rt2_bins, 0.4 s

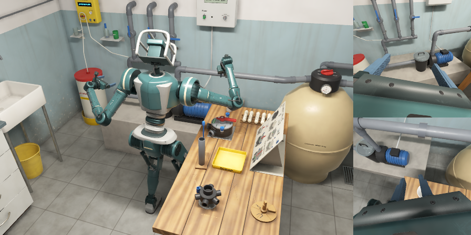R 515 -292 1062, 55 24 -80, 47 -88 7, 33. L 213 536 1024, 97 -11 -20, -16 -94 -28, 110. Base. Camera -1482 -853 2058, 75 36 -55, 41 -91 -4

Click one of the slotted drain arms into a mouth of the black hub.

0 121 75 73 113 166 101 177 128 128 128 128 128 128 0 128 128 128
